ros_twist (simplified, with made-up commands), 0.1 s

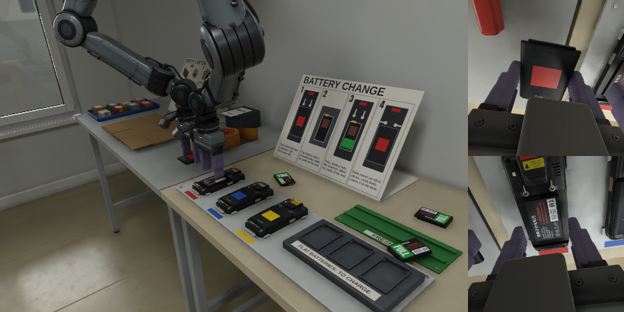R 165 38 55, 0 0 -100, 18 -98 0, 58. L 149 173 58, 0 0 -100, 18 -98 0, 66. Base. Camera -134 -835 489, 36 84 -40, 90 -42 -8

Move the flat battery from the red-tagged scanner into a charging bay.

right_twist: {linear: {x: 0.001, y: -0.001, z: -0.036}, angular: {x: 0.00, y: 0.00, z: 0.00}}
right_gripper: {position: 0.058}
left_twist: {linear: {x: 0.000, y: 0.000, z: 0.000}, angular: {x: 0.00, y: 0.00, z: 0.00}}
left_gripper: {position: 0.056}
cmd_vel: {linear: {x: 0.000, y: 0.000}, angular: {z: 0.00}}
